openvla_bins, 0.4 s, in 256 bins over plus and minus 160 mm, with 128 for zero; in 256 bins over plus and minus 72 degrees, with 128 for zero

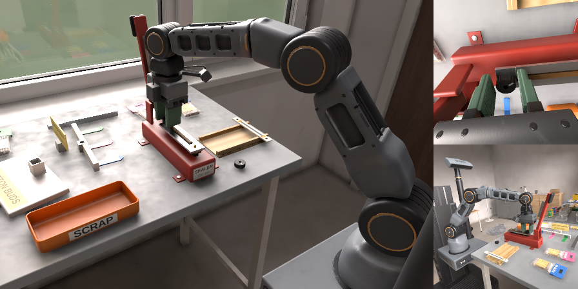R -120 -67 891, -5 85 52, 64 43 -64, 35. Camera 504, 5 -85 -53

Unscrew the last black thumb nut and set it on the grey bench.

128 127 128 124 193 168 0
